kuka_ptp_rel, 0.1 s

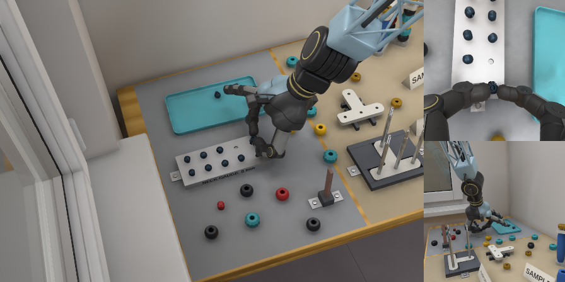R joints 7 44 29 116 33 12 -26, 657 299 806, 13 48 -87, 98 7 19, 8, tips 0 -17 158, 30 121 160, 0 13 160, -30 121 160. Torso joints 448. Base. Camera -47 462 1715, 62 -6 -78, -19 -98 -8

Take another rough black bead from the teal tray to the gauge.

PTP_REL {A1 -0.08, A2 -0.47, A3 -0.09, A4 0.07, A5 0.02, A6 0.32, A7 0.21}
GRIP(0.0)
SET_index({index_x 0.0, index_y -4.5, index_z 2.9})
SET_ring({ring_x 0.0, ring_y -3.7, ring_z 2.2})
